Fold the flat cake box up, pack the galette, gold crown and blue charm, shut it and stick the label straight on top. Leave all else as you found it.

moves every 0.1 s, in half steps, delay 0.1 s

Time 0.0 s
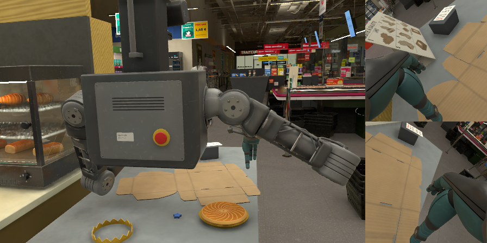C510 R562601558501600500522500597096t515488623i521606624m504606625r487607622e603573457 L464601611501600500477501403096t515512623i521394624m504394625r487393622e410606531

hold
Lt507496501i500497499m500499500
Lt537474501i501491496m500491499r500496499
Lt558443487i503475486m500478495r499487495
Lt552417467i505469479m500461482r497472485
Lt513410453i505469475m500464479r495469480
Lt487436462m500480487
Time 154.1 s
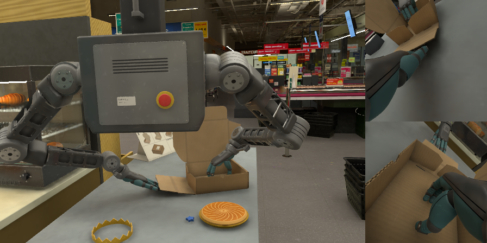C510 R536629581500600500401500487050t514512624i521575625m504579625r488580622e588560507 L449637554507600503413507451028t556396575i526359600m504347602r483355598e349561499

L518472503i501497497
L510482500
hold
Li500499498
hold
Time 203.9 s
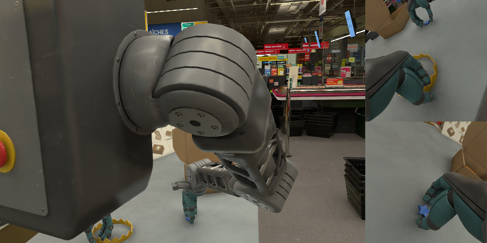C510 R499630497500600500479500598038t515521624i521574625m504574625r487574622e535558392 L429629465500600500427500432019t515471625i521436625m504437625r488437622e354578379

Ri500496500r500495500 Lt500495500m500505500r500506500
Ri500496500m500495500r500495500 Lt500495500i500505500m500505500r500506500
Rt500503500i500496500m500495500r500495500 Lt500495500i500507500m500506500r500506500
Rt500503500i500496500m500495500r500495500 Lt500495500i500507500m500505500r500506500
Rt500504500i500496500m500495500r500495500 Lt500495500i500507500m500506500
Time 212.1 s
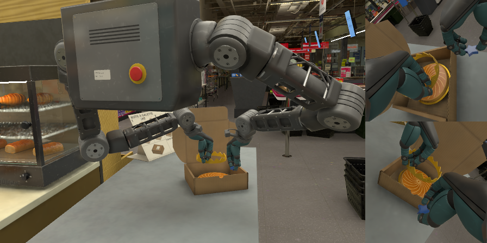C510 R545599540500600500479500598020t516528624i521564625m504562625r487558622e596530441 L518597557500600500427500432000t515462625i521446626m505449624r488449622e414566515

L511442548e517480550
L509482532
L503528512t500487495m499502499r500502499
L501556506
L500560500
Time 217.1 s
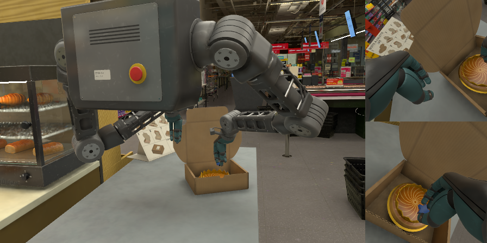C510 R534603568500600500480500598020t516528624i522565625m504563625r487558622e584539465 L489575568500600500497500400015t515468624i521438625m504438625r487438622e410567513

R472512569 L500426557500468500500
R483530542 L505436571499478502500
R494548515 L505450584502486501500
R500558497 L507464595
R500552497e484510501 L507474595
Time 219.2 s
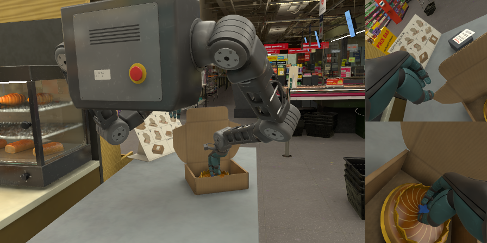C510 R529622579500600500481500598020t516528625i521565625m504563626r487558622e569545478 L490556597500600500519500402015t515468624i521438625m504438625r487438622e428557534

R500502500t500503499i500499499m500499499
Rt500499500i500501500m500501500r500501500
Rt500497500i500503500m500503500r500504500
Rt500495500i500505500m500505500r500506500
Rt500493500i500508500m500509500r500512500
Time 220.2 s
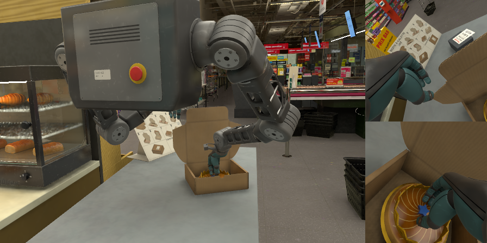C510 R529622579500600500481500598034t515522625i521571625m504571626r487571622e569545478 L490556597500600500519500402020t515471624i521436625m504435625r487435622e428557534

R504426501 L502506501
R510414500 L500506500
R528410506 L500506500
R547412510 L500504500
R560416513e542454501 L500504500
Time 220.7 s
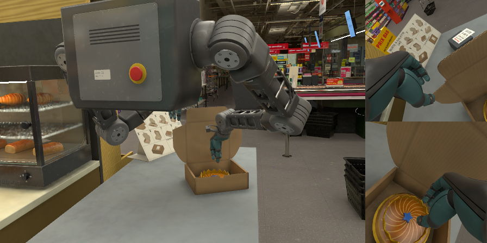C510 R534598580500600500481500598032t516523625i521569625m504570626r487570622e579538476 L490557597500600500519500402031t515476624i521430625m504430625r487429622e427557533

R565418513 L500504500
R566420514 L500506500
R566420514 L500506500
R566420514 L500504500
R566420514 L500504500
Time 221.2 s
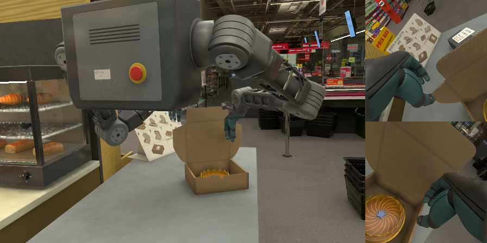C510 R552577584500600500481500598032t516523625i521569625m504570626r487570622e588526475 L490558597500600500519500402031t515476624i521430625m504430625r487429622e427557532

R559424521 L500504500
R549430531 L500504500
R528442546 L500504500
R509452562 L500506500
R489464579501500498500
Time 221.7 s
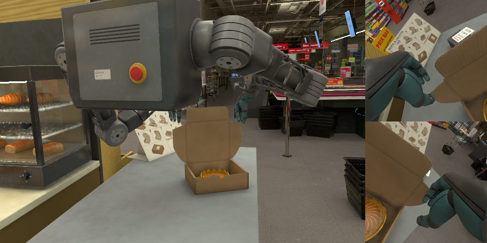C510 R563561592499600500481500598032t516523625i521569625m504570626r487570622e589520479 L490560597500600500519500402031t515476624i521430625m504430625r487429622e427558532

R474474588 L499504502
R474502575 L499504502
R479526554 L500506500
R490528527
hold
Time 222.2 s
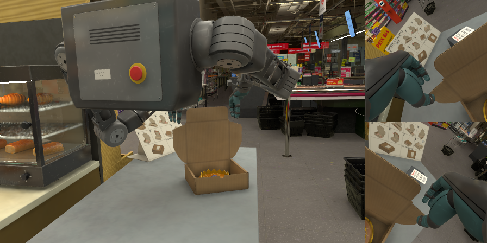C510 R558560610500600500481500598032t516523625i521569625m504570626r487570622e575515497 L490561597500600500519500402031t515476624i521430625m504430625r487429622e426558532

hold
hold
R502526504 L500526503
R503552510498500499500 L502552507498500499500
R501562506e481512508 L502562504e486510489
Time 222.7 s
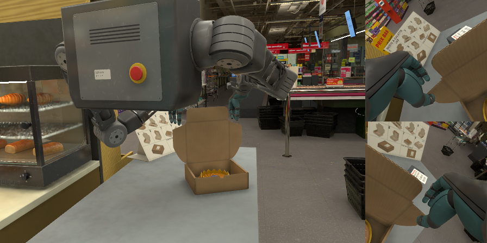C510 R558564611500600500481500598032t516523625i521569625m504570626r487570622e573516498 L490564597500600500519500402031t515476624i521430625m504430625r487429622e426558531

R500552503 L500552503e480506497
R503530500 L500530500e483502502
R501512498 L500510500
L502500501500500500500
hold
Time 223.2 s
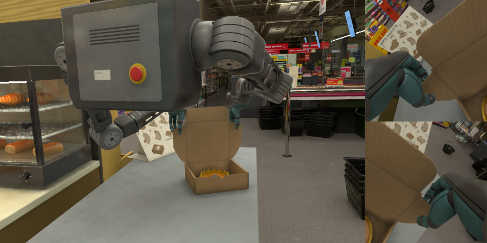C510 R558573612500600499481501598032t516523625i521569625m504570626r487570622e570518499 L491573598500600500519500402031t515476624i521430625m504430625r487429622e422560530

R500500500t499506500i500495500m500494500r500495500 Lt500495500i500505500m500504500r500505500
R500504500 L498504499
R500506500t500506500i500495500m500494500r500495500 L500506500t500495500i500505500m500504500r500505500e488496509
R500508500t500506500i500495500m500494500r500495500 L500508500t500496500i500505500m500504500r500505500e485494514
R499510502t500505500i500495500m500494500r500495500 L499508502t500496500i500505500m500504500r500505500e486494512
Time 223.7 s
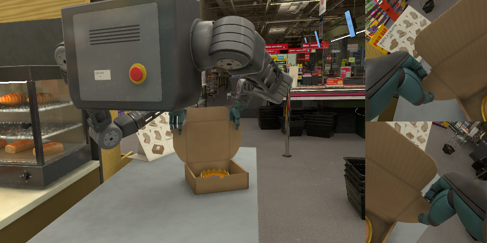C510 R558574612500600499481501598020t515529625i521564625m504564626r487565622e570519499 L491574598500600500519500402021t515471624i521435625m504434625r487434622e422560530

R500510500t500506500i500495500m500494500r500495500 L500510500i500505500m500504500r500505500e492498504
R500510500t500506500i500495500m500494500r500495500 L500510500t500496500i500505500m500504500r500505500e496500499
R500510500t500506500i500495500m500494500r500495500 L500510500t500496500i500505500m500504500r500505500
R498510499t500506500i500494500m500494500r500495500 L500510500t500496500i500505500m500504500r500505500
R498510499t500506500i500494500m500495500r500495500 L498510499t500496500i500506500m500505500r500506500
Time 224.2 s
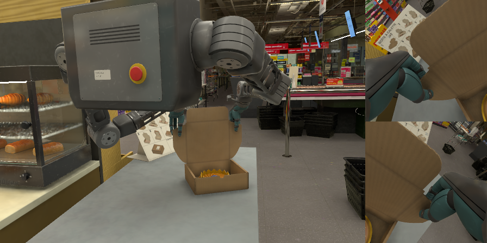C510 R558577612500600499481501598002t515538625i521556626m504554626r487556622e569520499 L491577598500600499519499402008t515465624i521444626m504441625r487443622e420559531

R500510500499502502500t500503499m500498499r500494500 L501508498500498500500t500496500i500506500m500504500r500506500
R500508497494516501500t501514495i500495497m500496497r500493500 L501506496497484498500t500496500i500501499m500505500
R499508492489528502500t503526489i499490495m501493496 L503504492492472494500i500500499m500505500
R498506489487536500500t505534483i499486492m501491495r501495498 L504502491489466494500t500501500m500505500r501501499
R498506489487538500500r502493497 L504502491489464494500t501489496i500509497m500501498r501503499
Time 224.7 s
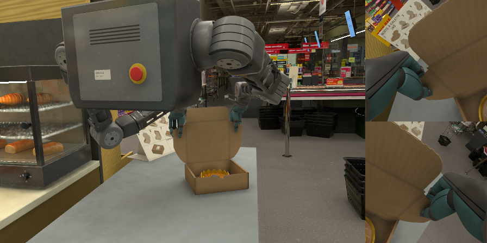C510 R558577611499600495494505600000t515539625i520552625m504552625r487552623e568519500 L491578597503600496532495405001t515462625i521446625m504447626r487447622e423559530

R497506490486538502500 L504502491489462494500t503477491i499515495m500504497r501505498
R497504490488538503500i500487494r501494497 L506502489489462494500t505468484i498519492m500506495
R498506489488538503500 L506502489490464493500t505469485r501507497
R498506486489538504500 L507502488492464491500
R499508484491536508500 L508504486494464491500m501506497e539502477
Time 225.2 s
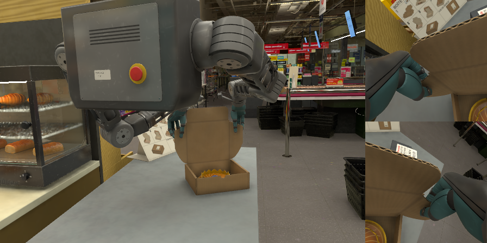C510 R558577608493599485530517594000t514540625i518552624m504552625r487551622e566518502 L492578594512599488563483424000t514461624i522450625m504447624r487447622e435559528

R500510480494536511500 L510506480500464490500e543506459
R500512473498536513500 L512508474506466489500t506469485
R501514466501536516500 L513512470510466487500
R502518464504534518500e536522465 L513514470512466487500e498514469
R500520463505534521500 L514516468514466485500e488514476
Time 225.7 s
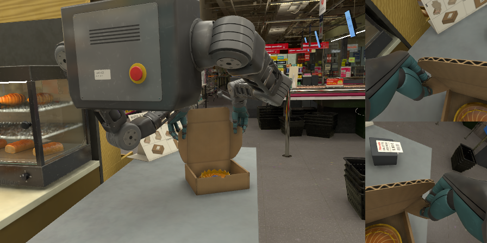C510 R558578602478597490555521581000t515540625i518552624m504552624r487550621e571521496 L495579589525597499582479447000t515462624i522449625m505448624r487449621e440561518

R501522461505534521500 L514518468515468484500i497518491m500505498r501504499e484514478
R501522458505534521500 L513520465515468484500e484514478
R501524458505534524500t503533484i502486494m500492497r501498499 L513520465515468484500e482514477
R501524461505532526500 L512522467516470482500e481512476
R500526463504530528500 L510522470518472479500e476514475
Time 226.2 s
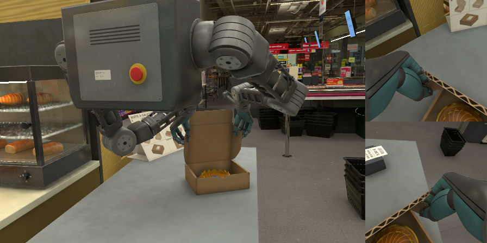C510 R558581594462592508573525564000t517539625i522553625m503553625r488550621e579529485 L498582581533592522591475469000t516462624i520449625m504447624r488449621e436564513

R499528464506528532500 L509524472518474476500e471514476
R498530466507524535500t501534484i497487494r500498499 L510528473520476473500e465516474
R497532468507522538500 L509530474523478469500e465516464
R495534469509520542500 L508530476524482468500t503467485m500505499r500503499e463518460
R498534469509520542500 L509530474522482467500e463516455
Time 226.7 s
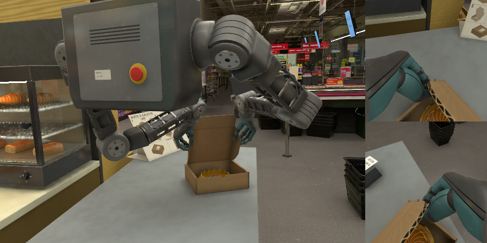C510 R557585588449581527579533551002t517537625i521554625m503555626r487551621e582535474 L501586576536581546593468483003t516465624i520448626m504446624r488448622e432566510

R501532468509520542500 L509530474523484465500
R500532470508518543500 L509528474525486463500
R501534471512512541500 L508530476528490466500
R504534471515506536500 L509532474529496471500
R507540470521496528500 L506536472532506481500e464510434
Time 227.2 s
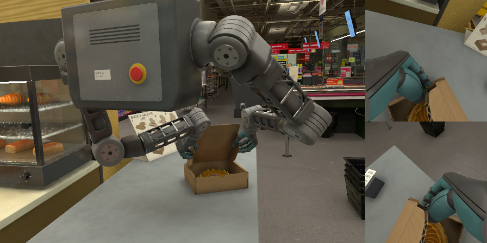C510 R556591582439562550579543543007t515533625i521554625m502556626r487552622e583543459 L504592571536563569590458492007t513468625i520448626m504445625r487446622e430568500

R509540472526490522500 L503538472533516489500e474508401
R510530480518488513500 L501526478523518489500t507463485i499520491r501505498e474504421
R509514492m502486495r501497499
L500502503
Rt504540482i499486495
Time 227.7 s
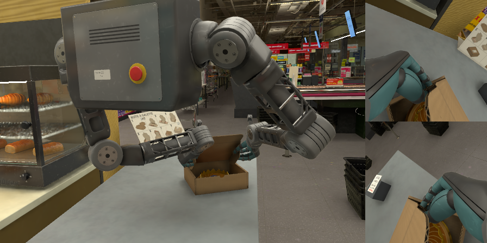C510 R556597578435548560576545547008t514532626i521555625m503557626r487553622e579549448 L504597567534551579591462485007t513468625i520447626m504444625r487446622e432568486

hold
R507502500503482500500t502525492i499492497m501492497r500498499 L498500499t505476492i499512495m500505498r501503499
R509500502503480500500t500504499i500499499m500498499r500499500 Lt501496499i500502499m500501500r500501500
R509500502502480497500t500498500i500502500m500502500r500502500 L500498497502516487500t500502500i500498500m500498500r500498500e456508505
R508498503501482498500t500498499i500505500m500504500r500505500 Lt500502500i500496500m500496500r500496500
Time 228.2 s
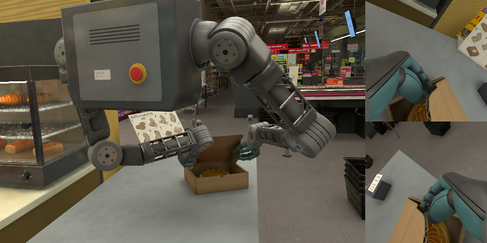C510 R557597578435549558576542550012t514529626i521554624m503556626r488553622e580549448 L504597567536551579591461484011t513471625i520447626m504444625r487445623e431568486

R499500502499486504500t500496499i500510501m500511500r499514501 L498500499500512493500t501504500i500489500m500492500r499489499e466506515
R499500502500488503500t501488498i500515500m500519500r499518500 Lt502512499i500479499m500488500r500483499
Rt501489499i500516501m501515500r500517499 L500500500500504497500t503513499i500479499m500486500r501484499e486504515
R499498502t501495499i500510500m501507499r501512499 L501500498500502500500t502506499i500489499m500491500
R498500499499498502500t500501500i500505500r501504500 Lt501498500i500499500r501497500
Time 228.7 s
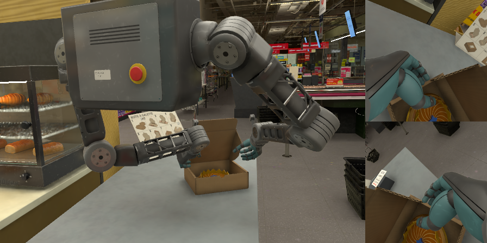C510 R558597578431550552572541557040t515518624i521571625m503574626r487573621e584545451 L505597566541550576589459479042t515484624i520425625m504429625r487427622e426569489

Rt500503500i500501500m500499500r500500501 L500500500t500495500r500501500
Rr500498500
Ri500499500
R501494498500498497500t500501500i499500500r500497500 L500494497499502502500t500499500r500502500
R507474488496494485500t501508499i500496499m500498499 L500472483489506512500t500492499i500503500m500502500r500502500e497500520
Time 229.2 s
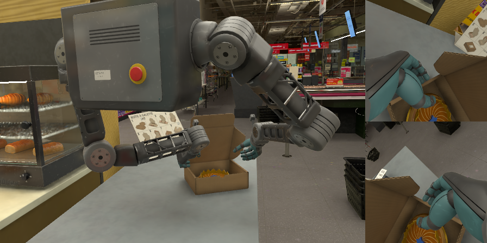C510 R557596578430550551571541557038t515520624i521573625m504574625r488573621e584545451 L505597566542550576589459478038t515480624i520427625m504427625r488427621e426569490

R514454478493488475500t500501500i500500501m500499500 L501450471479512522500t500499500i501500500m500501500e499498539
R516444475493486470500t501509498i500495499m500497499 L501438468477514525500t500490498i500505499m500504499e507496545
R515444476491484468500t500498500i500501500m500501500 L500440470477514525500t500501500i500501500m500501500e514496535
R514450485489480472500t500507499i500496499m500498500 L494448481476520522500t500502500e511498523
R514456498488478476500t499496501i500501500 L490456497475524517500t500505501e506498509
